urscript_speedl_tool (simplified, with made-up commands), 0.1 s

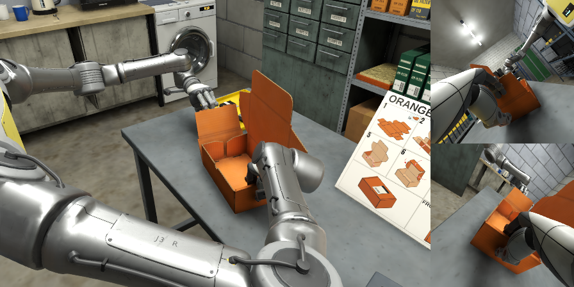R 93 618 696, -7 97 21, -40 -22 89, 4, tips 17 38 134, 24 58 134, 6 58 134, -11 47 60. L -39 561 1003, 33 71 -62, -33 71 62, 43, tips 14 -21 134, 25 -81 135, 7 -80 135, -11 -44 71. Base. Camera 667, -1 55 84, 100 3 0

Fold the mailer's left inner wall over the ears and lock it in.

right: speedl(in_tool([0.000, 0.000, 0.000, 0.00, 0.00, 0.00]), a=5)
right: rq_move(255)
right: set_thumb([0.000, 0.000, 0.000])
right: set_index([0.000, 0.000, 0.000])
right: set_middle([0.000, 0.000, 0.000])
right: set_ring([0.000, 0.000, 0.000])
left: speedl(in_tool([0.000, -0.108, 0.043, 0.00, 0.10, 0.11]), a=5)
left: rq_move(148)
left: set_thumb([0.000, 0.000, 0.000])
left: set_index([0.000, 0.000, 0.000])
left: set_middle([0.000, 0.000, 0.000])
left: set_ring([0.000, 0.000, 0.000])
set_base([0.000, 0.000, 0.00])
